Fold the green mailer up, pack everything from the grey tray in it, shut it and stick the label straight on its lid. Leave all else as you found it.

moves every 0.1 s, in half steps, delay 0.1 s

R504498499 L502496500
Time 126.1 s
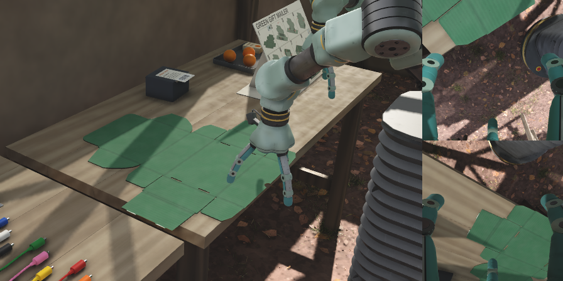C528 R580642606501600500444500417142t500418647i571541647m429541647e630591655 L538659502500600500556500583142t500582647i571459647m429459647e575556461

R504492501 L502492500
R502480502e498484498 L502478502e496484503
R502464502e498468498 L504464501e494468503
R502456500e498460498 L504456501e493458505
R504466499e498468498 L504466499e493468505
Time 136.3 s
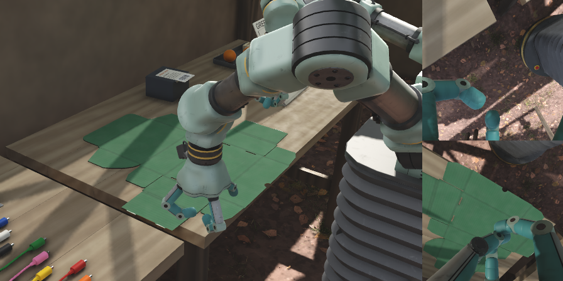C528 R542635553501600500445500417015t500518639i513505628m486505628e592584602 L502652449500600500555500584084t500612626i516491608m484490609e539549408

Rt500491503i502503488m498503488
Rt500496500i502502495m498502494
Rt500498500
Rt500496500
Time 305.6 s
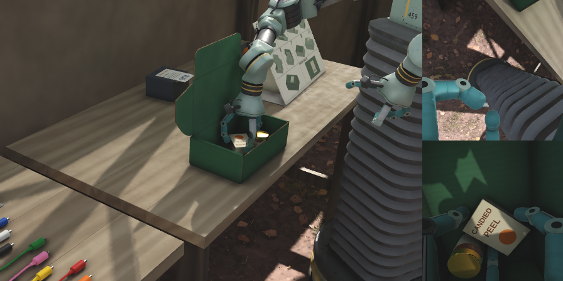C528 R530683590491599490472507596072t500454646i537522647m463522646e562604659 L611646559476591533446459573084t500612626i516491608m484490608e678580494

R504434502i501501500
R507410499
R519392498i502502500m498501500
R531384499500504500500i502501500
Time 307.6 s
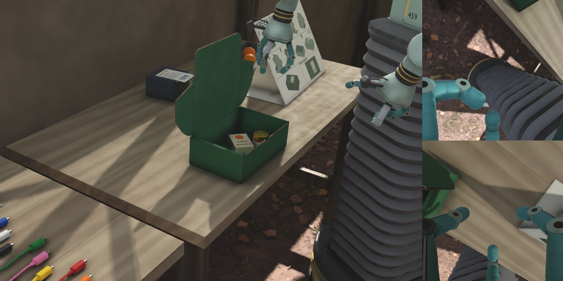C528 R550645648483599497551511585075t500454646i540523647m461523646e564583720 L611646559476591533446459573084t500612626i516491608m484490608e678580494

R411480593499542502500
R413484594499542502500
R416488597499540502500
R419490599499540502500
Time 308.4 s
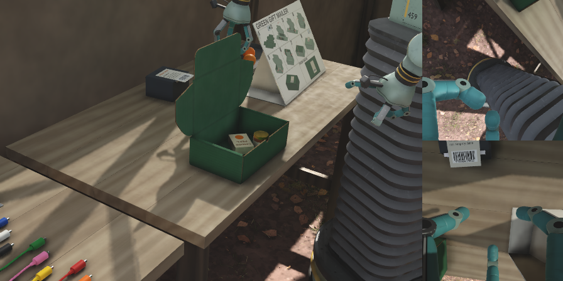C528 R520641682483598503586513550075t500454646i540523647m461523646e573580736 L611646559476591533446459573084t500612626i516491608m484490608e678580494

R484512626499534502500
R500514626499530502500
R512518628499528502500
R519520627499526502500
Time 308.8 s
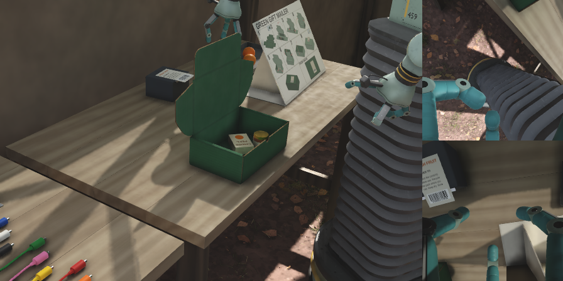C528 R515643704483598506594514531075t500454646i540523647m461523646e580580745 L611646559476591533446459573084t500612626i516491608m484490608e678580494

R524522627499524502500
R525522623500522500500
R525522623500522500500
R525522623500522500500
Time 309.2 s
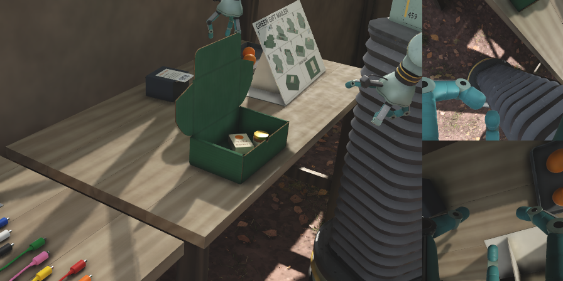C528 R518647727484598508598515516075t500454646i540523647m461523646e590580754 L611646559476591533446459573084t500612626i516491608m484490608e678580494

R526524621499524502500
R525524619499522502500
R525526614499520502500
R523532611500516500500
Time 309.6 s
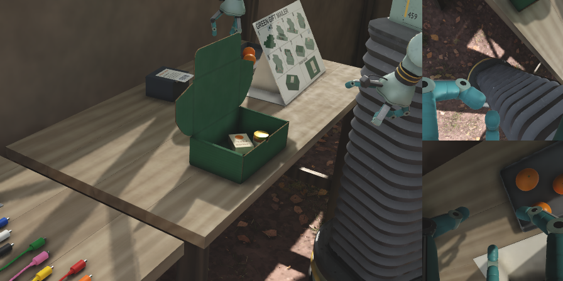C528 R522652748485598509599515503075t500454646i540523647m461523646e598578759 L611646559476591533446459573084t500612626i516491608m484490608e678580494

R522542602500512500500
R519550591
R516540563
R509520533
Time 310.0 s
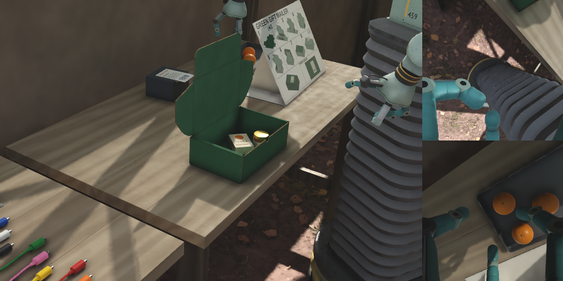C528 R525660766486598510599515495075t500454646i540523647m461523646e601578761 L611646559476591533446459573084t500612626i516491608m484490608e678580494

R505504509
hold
hold
hold
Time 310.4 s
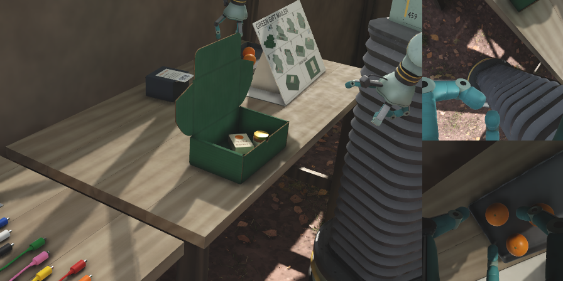C528 R526663771486598510599515494075t500454646i540523647m461523646e600578761 L611646559476591533446459573084t500612626i516491608m484490608e678580494

hold
R504496495
hold
R504496495
hold
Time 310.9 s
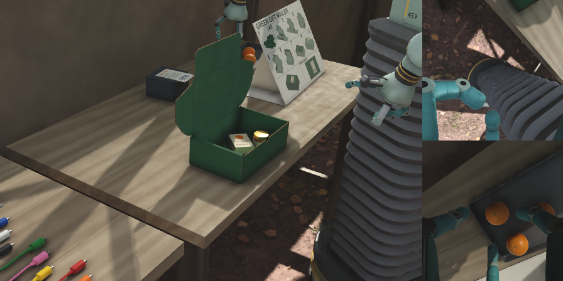C528 R526663770486598510599515495075t500454646i540523647m461523646e601578761 L611646559476591533446459573084t500612626i516491608m484490608e678580494

hold
R506522501t500501500i499499500m501499500
R513548502t500502500i497498500m502498500
R513570502t500506499i493496499m507496499
R507574499t500501500i499499500m501499500
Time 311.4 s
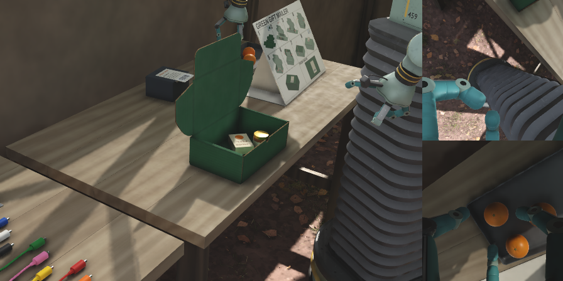C528 R527666770486598510599515494074t500455646i539523647m461522646e600579760 L611646559476591533446459573084t500612626i516491608m484490608e678580494

R504564497t500505500i494497500m506497500
R503550499t500500501i501500501m499501501
R504528500
Ri502501500
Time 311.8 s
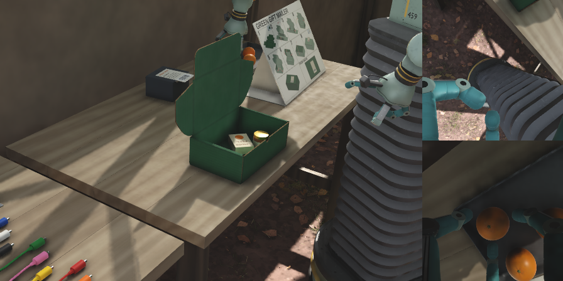C528 R527678770486598510599515494063t500460646i534520647m466520646e596583758 L611646559476591533446459573084t500612626i516491608m484490608e678580494

R503498499
hold
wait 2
Rt500505500i496498500m504498500
Rm504497500
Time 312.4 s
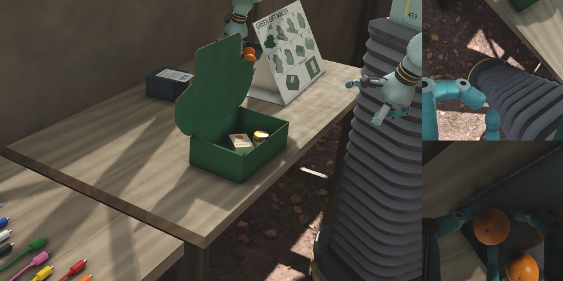C528 R528680770486598510599515494067t500459647i536521647m464521647e596584757 L611646559476591533446459573084t500612626i516491608m484490608e678580494

Rt500505500i496498500m504497500
Rt500506500i496498500m504497500
Rt500506500i495498500m505497500
Rt500506500i496497500
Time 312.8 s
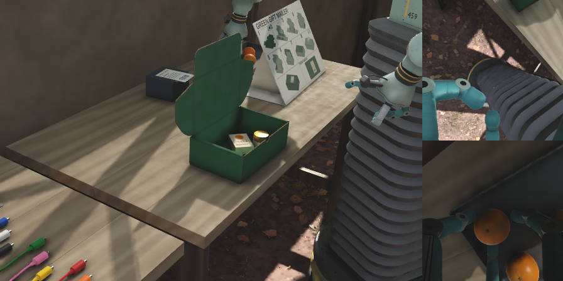C528 R528680770486598510599515494056t500465647i532518647m468518647e596584757 L611646559476591533446459573084t500612626i516491608m484490608e678580494

Rt500506500i496497500m505498500
Rt500501500i499499500m501499500
Rt500505498i494497498m506497498
Rt500508497i489494496m510494496
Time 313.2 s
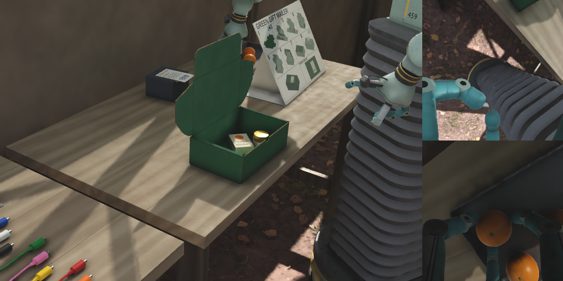C528 R528680770486598510599515494049t500469647i530517647m472517647e596584757 L611646559476591533446459573084t500612626i516491608m484490608e678580494

Rt500511496i486492495m513492495
hold
hold
R503466499t500509497i488493496
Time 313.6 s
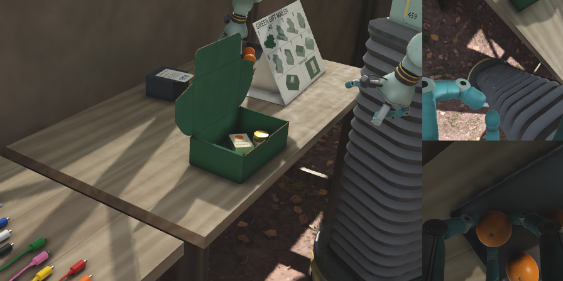C528 R528680770486598510599515494046t500471646i528516646m473515646e596584757 L611646559476591533446459573084t500612626i516491608m484490608e678580494

R501434498
R498398490
R493384477
R483392448502498501500
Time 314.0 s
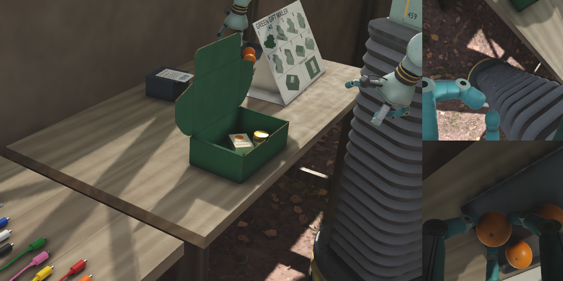C528 R527669770486598510599515494045t500471646i528516646m473515646e599581760 L611646559476591533446459573084t500612626i516491608m484490608e678580494

R471412417502494501500
R460434394504488500500
R455444385506484501500
R455450381508482502500
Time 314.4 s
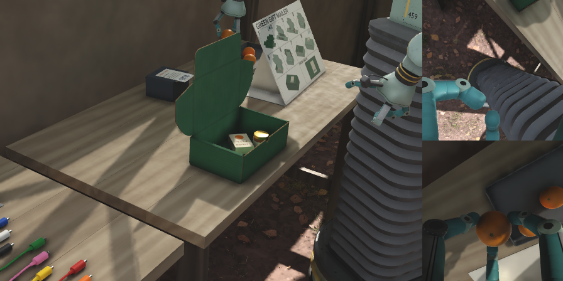C528 R522655756485598511599515499045t500471646i528516646m473515646e599578760 L611646559476591533446459573084t500612626i516491608m484490608e678580494

R457450382507480503500e445506462 Le496500500
R458450380507480503500
R458450380507480503500
R464454376508478502500
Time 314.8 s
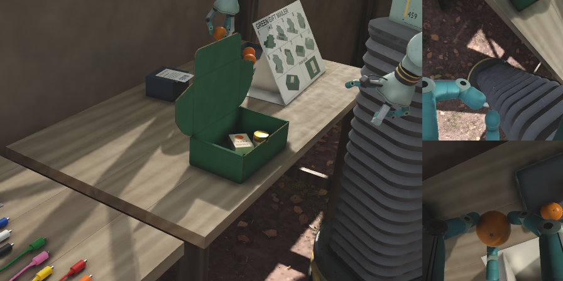C528 R513646735482597514598517512045t500471646i528516646m473515646e591579754 L611646559476591533446459573084t500612626i516491608m484490608e678580494

R471456375510474503500
R486460371512470503500
R502464370512466503500
R524472372513462504500m512495496
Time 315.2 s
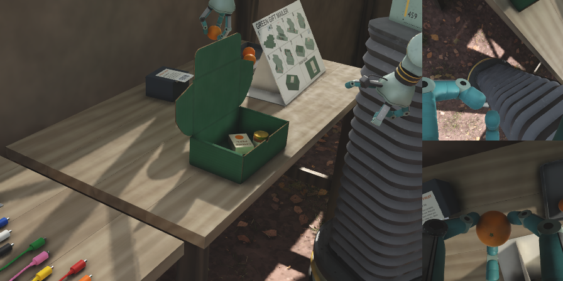C528 R509640713478596517594517528045t500471646i528516646m473515646e581580745 L611646559476591533446459573084t500612626i516491608m484490608e678580494

R541476378515460505500
R556484383516458503500
R564488389516456503500
R569494393516456503500e467490458
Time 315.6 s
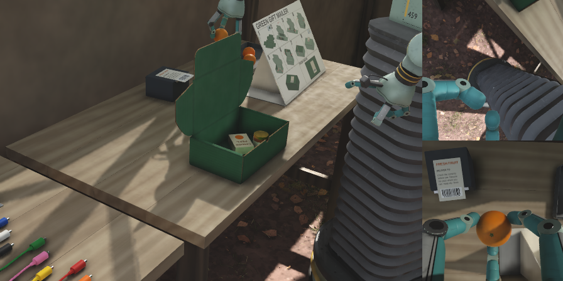C528 R515636692471594519584515552045t500471646i528516646m473516646e575579739 L611646559476591533446459573084t500612626i516491608m484490608e678580494

R570494396516456503500
R572496397516458503500
R573496398516458503500
R573498398516456503500e455484423
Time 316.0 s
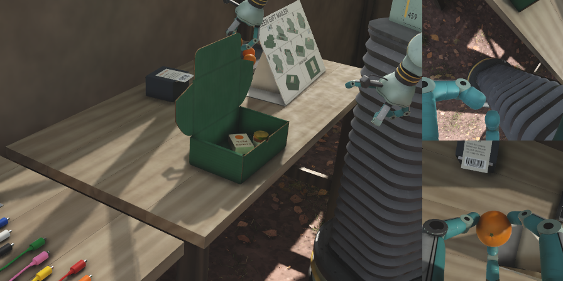C528 R527636673464591520567511573045t500471646i528516646m473516646e569577731 L611646559476591533446459573084t500612626i516491608m484490608e678580494

R573498398516456503500e456464412 Le497500501
R573500398516456503500e455454399
R572502399516458503500e458448389
R572504399516458503500e463450378
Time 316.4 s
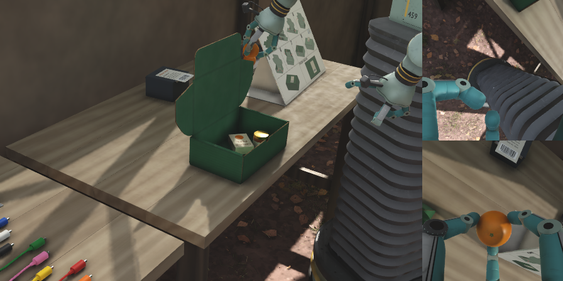C528 R539636655456588518545504589045t500471646i528516646m473516646e562572716 L611646559476591533446459573084t500612626i516491608m484490608e678580494

R570504400516458503500e471454366
R561506401516456503500e478470370
R549510402516456503500e486484376
R530512399514456502500
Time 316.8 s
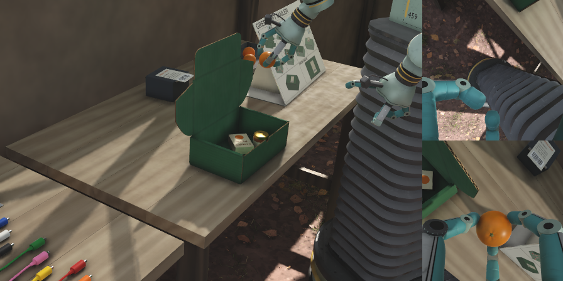C528 R551637638450585515520495598045t500471646i528516646m473516646e556564694 L611646559476591533446459573084t500612626i516491608m484490608e678580494

R511516399514458502500
R485518397515458505500
R463520400515456505500
R443524402515456505500
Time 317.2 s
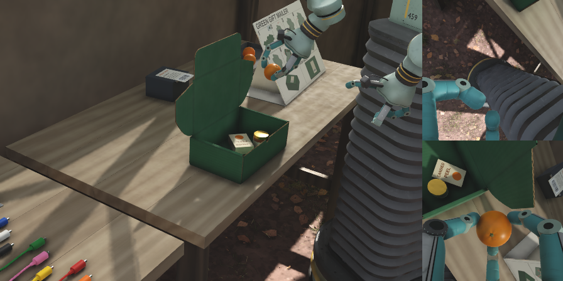C528 R551640619445583509495486599045t500471646i528516646m473516646e556563674 L611646559476591533446459573084t500612626i516491608m484490608e678581494

R429524402516458503500
R420524402513458504500
R415524404513458504500
R414526406513458504500
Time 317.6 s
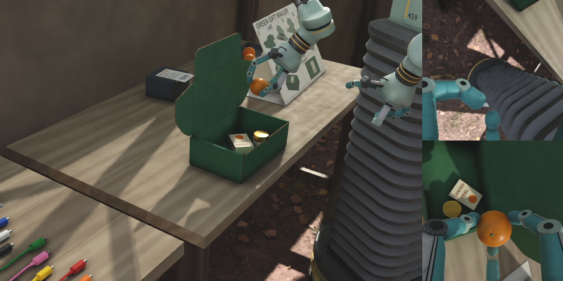C528 R539645601441581503471476592045t500471646i528516646m473516646e557566663 L611646559476591533446459573084t500612626i516491608m484490608e678581494

R414524406513458504500
R414526406513458504500
R413524408513460504500
R416530416513462506500
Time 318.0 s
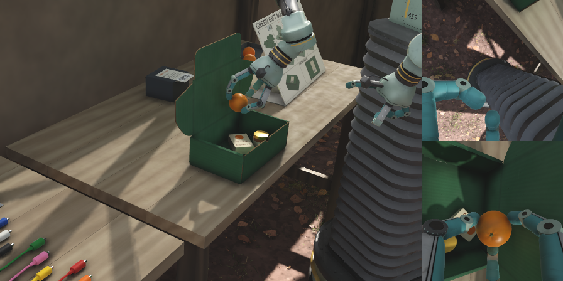C528 R524650584440580495449467580045t500471646i528516646m473516646e560572653 L611646559476591533446459573084t500612626i516491608m484490608e678581494

R422536427511466505500
R439550455507476503500
R458560486504486502500
R477574507
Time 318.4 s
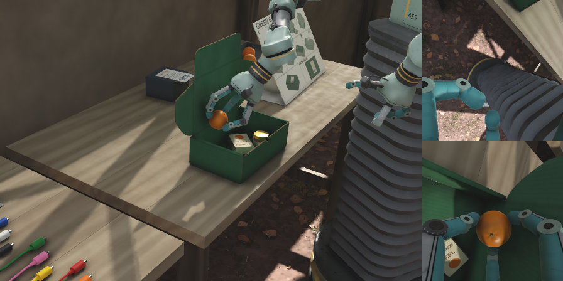C528 R511658571440579490437461567045t500471646i528516646m473516646e564582641 L611646559476591533446459573084t500612626i516491608m484490608e678581494

R487580514
R493584510
R494580508
R497566507m511493496
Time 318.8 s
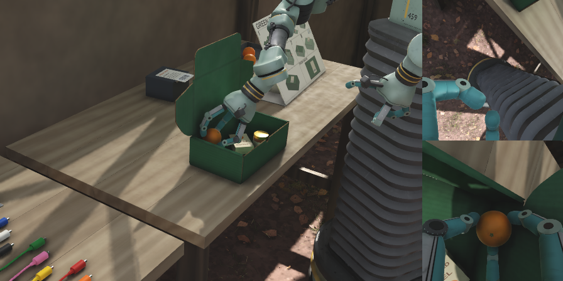C528 R508672572440579489436461566045t500471646i528516646m473516646e567593639 L611646559476591533446459573084t500612626i516491608m484490608e678581494

R502546505
R502522505
hold
hold
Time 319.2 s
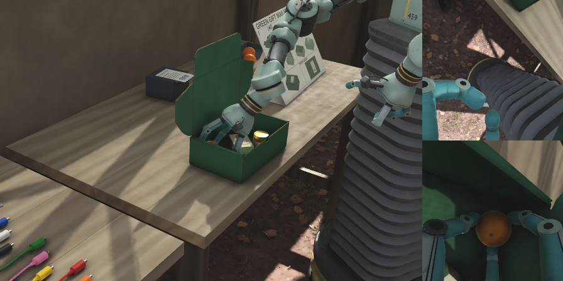C528 R508680572440579489436461566045t500471646i528516646m473515646e570601637 L611646559476591533446459573084t500612626i516491608m484490608e678581494

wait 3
R504496506
R503496508
R503496508
hold
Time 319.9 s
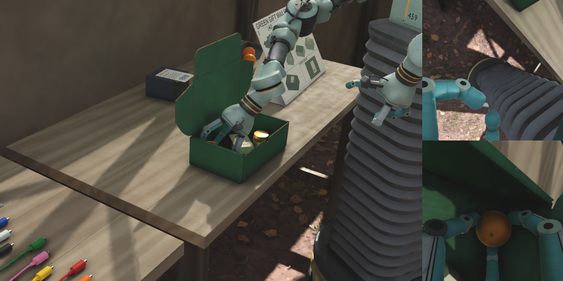C528 R508681573440579489436461566045t500471646i528516646m473515646e570601637 L611646559476591533446459573084t500612626i516491608m484490608e678581494

hold
Rt500507498i490494497m510495497
Rt500503499i496497499m504498499
Rt500499500i501500500m499500500
Rt500498500i502501500m498501500
Rt500497500i502502500m498501500
Rt500497500i503502500m497502500
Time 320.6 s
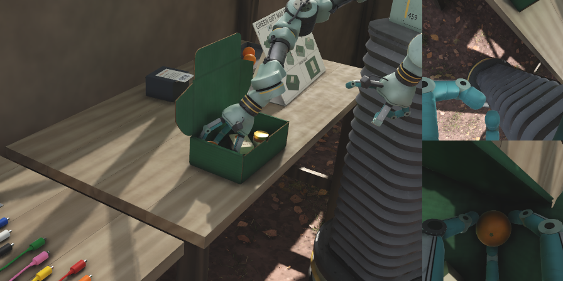C528 R508681573440579489436461566050t500468647i529517647m471516646e570601637 L611646559476591533446459573084t500612626i516491608m484490608e678581494

Rt500491500i506504500m494504500
Ri505502500
hold
hold
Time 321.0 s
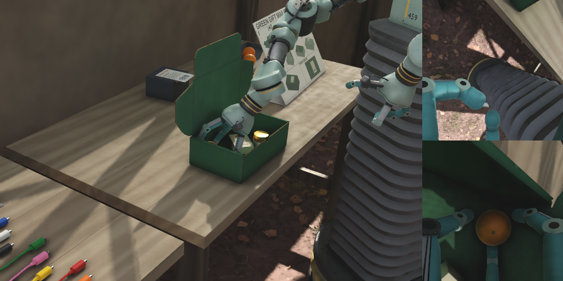C528 R508680573440579489436461566063t500460647i535520647m466519647e570601637 L611646559476591533446459573084t500612626i516491608m484490608e678581494

R503496504
R509484504
R517466506t500499500
R521440508
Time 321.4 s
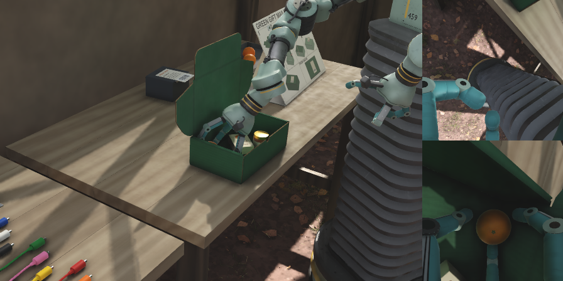C528 R509680573440579489436461566065t500459646i535520647m465520646e570601638 L611646559476591533446459573084t500612626i516491608m484490608e678581494

R523418507
R525398508500502500500
R528388511498504499500
R544404534495514497500e475426539
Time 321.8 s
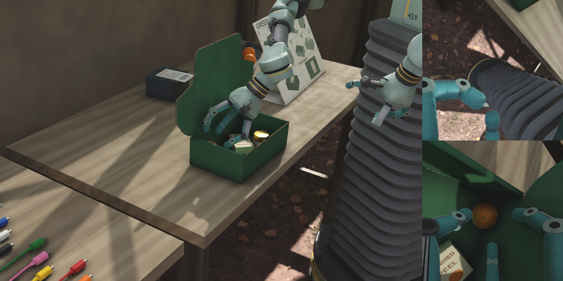C528 R513665574440579489436461566065t500459646i535520647m465520646e565590642 L611646559476591533446459573084t500612626i516491608m484490608e678581494

R564432561491524496500e474438554
R581460585490532493500e475456561
R588474595490536493500
R590480599490536493500
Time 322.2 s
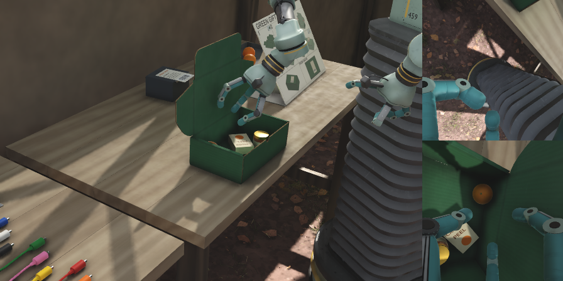C528 R523654584440580493445466576065t500459646i535520647m465520646e560577651 L611646559476591533446459573084t500612626i516491608m484490608e678580494

R590480599489536495500
R588480598489538495500
R588482600488538492500
R587482601488538492500
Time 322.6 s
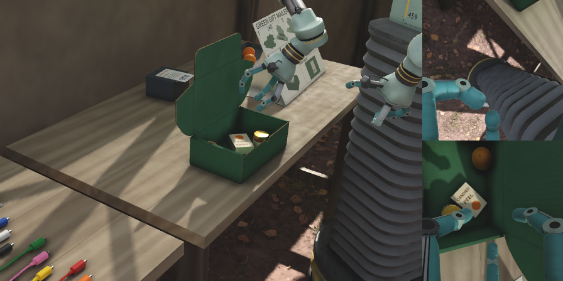C528 R539651601442582500462473589065t500459646i535520647m465520646e557571661 L611646559476591533446459573084t500612626i516491608m484490608e678581494

R583482604488538492500
R568482608488540492500
R550484613488542492500
R524486616488544492500
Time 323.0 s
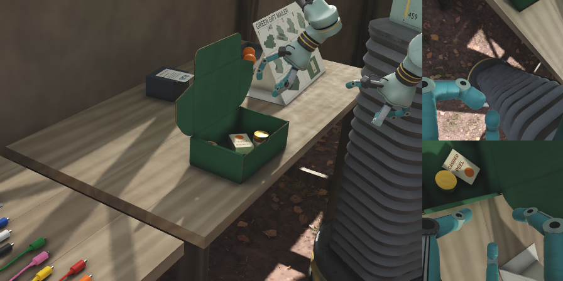C528 R552648620447584507482481597065t500459646i535520647m465520646e556568671 L611646559476591533446459573084t500612626i516491608m484490608e678581494

R499486617488544492500
R470488614486544491500
R447490612486542491500
R429490610487542494500
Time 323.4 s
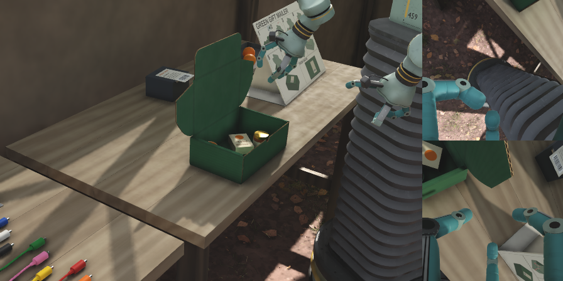C528 R551646639454588513508490599065t500459646i535520647m465520646e556568690 L611646559476591533446459573084t500612626i516491608m484490608e678581494

R421488609487540494500
R419486605487540494500
R418484603487540494500
R416484602487540494500
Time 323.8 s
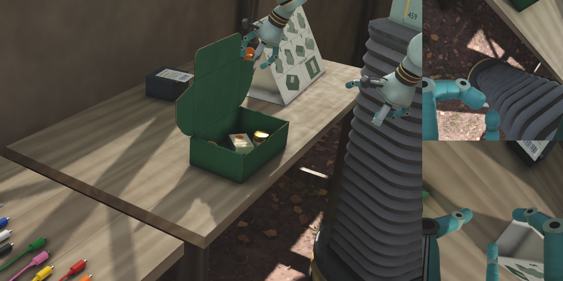C528 R537645658461591516532496595065t500459646i535520647m465520646e561569714 L611646559476591533446459573084t500612626i516491608m484490608e678581494

R414482601489540495500
R416482602489540495500
R418482603487540494500
R429484606487540494500
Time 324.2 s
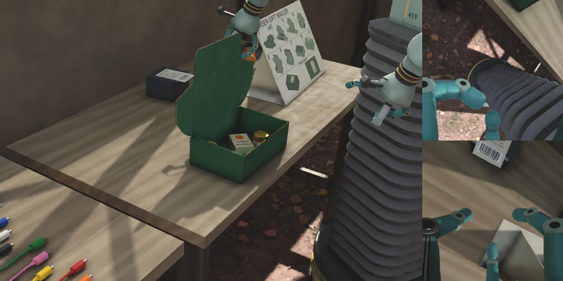C528 R522642676470594518554501584065t500459646i535520647m465520646e567570727 L611646559476591533446459573084t500612626i516491608m484490608e678581494

R442490612487540494500
R464496618487542494500
R483502625487542494500
R507508625487542494500
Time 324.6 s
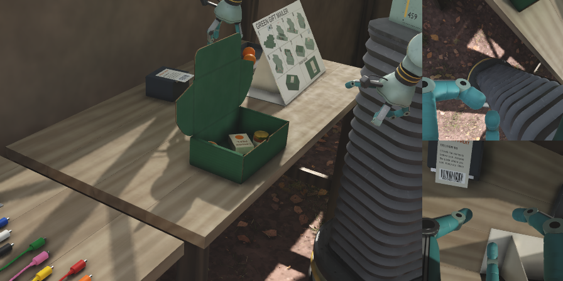C528 R512641695478596517573504568065t500459646i535520647m465520646e572572735 L611646559476591533446459573084t500612626i516491608m484490608e678581494

R527514624487540494500
R544520621489538495500
R554522619489536495500
R558524616489534495500
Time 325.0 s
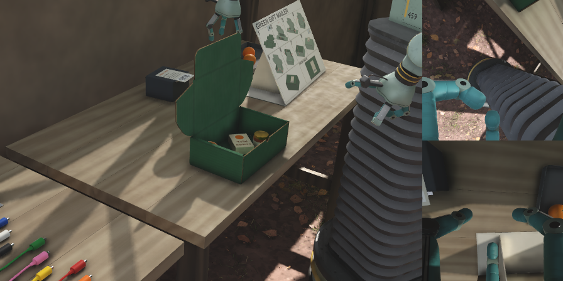C528 R517644717486598514587506548065t500459646i535520647m465520646e582574746 L611646559476591533446459573084t500612626i516491608m484490608e678581494

R559524617489534495500
R558524616489534495500
R558522616489534495500
R558524614490534493500
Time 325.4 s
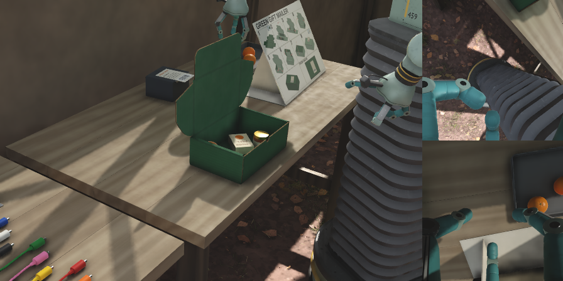C528 R527649738492599509596505529065t500459646i535520647m465520646e595577757 L611646559476591533446459573084t500612626i516491608m484490608e678581494

R558522614490534493500
R559524613490534493500
R557524612491532496500
R556526606491528496500
